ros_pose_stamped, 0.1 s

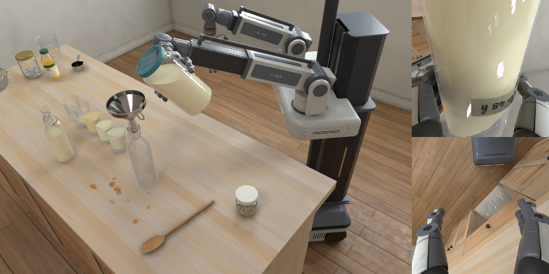R 442 -169 1055, 0 0 -100, 0 100 0, 126, tips 0 -75 146, 12 74 147, -12 74 147. L 568 435 1330, -24 97 -6, -78 -16 60, 106, tips 0 59 146, 12 -64 146, -12 -64 145. Camera 481 1356 1899, 1 -75 -66, -100 4 -7
right_pose: {position: {x: 0.4422, y: -0.1690, z: 1.0555}, orientation: {x: 0.000, y: -1.000, z: 0.000, w: 0.001}}
right_gripper: {position: 0.1261}
right_thumb: {thumb_x: 0.0000, thumb_y: -0.0749, thumb_z: 0.1456}
right_index: {index_x: 0.0115, index_y: 0.0736, index_z: 0.1467}
right_middle: {middle_x: -0.0115, middle_y: 0.0736, middle_z: 0.1467}
left_pose: {position: {x: 0.5680, y: 0.4350, z: 1.3299}, orientation: {x: -0.401, y: 0.607, z: 0.647, w: 0.230}}
left_gripper: {position: 0.1058}
left_thumb: {thumb_x: 0.0000, thumb_y: 0.0589, thumb_z: 0.1460}
left_index: {index_x: 0.0115, index_y: -0.0642, index_z: 0.1457}
left_middle: {middle_x: -0.0115, middle_y: -0.0638, middle_z: 0.1451}

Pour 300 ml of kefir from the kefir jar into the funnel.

right_pose: {position: {x: 0.4416, y: -0.1694, z: 1.0556}, orientation: {x: 0.000, y: -1.000, z: 0.000, w: 0.000}}
left_pose: {position: {x: 0.5722, y: 0.4360, z: 1.3394}, orientation: {x: -0.397, y: 0.606, z: 0.653, w: 0.222}}
left_gripper: {position: 0.0909}
left_thumb: {thumb_x: 0.0000, thumb_y: 0.0261, thumb_z: 0.1451}
left_index: {index_x: 0.0115, index_y: -0.0325, index_z: 0.1477}
left_middle: {middle_x: -0.0115, middle_y: -0.0302, middle_z: 0.1464}
